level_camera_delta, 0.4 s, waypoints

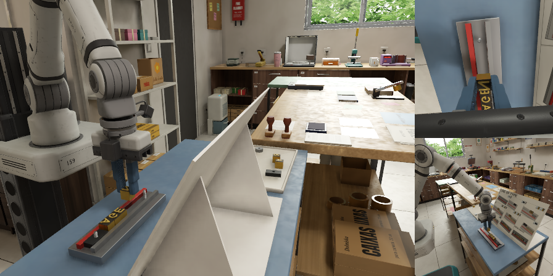R -176 286 553, 0 100 0, 93 0 -36, 21. Base. Camera 364, -1 31 95, 100 3 0

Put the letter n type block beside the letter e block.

R496507495500499500479 B500500500
